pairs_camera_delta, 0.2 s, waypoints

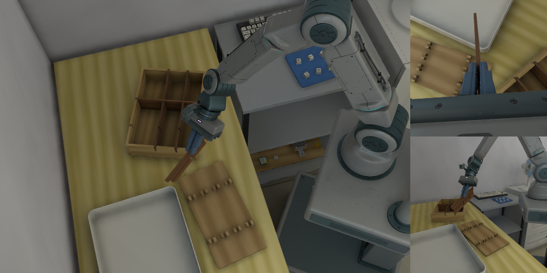R -39 35 1403, -34 78 52, -74 -56 36, 4. Camera 1451, -5 -48 -87

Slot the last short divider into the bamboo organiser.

position x=-24 y=-18 z=+3 rotation rx=+2.6 ry=+8.6 rz=+11.1 grip=-4
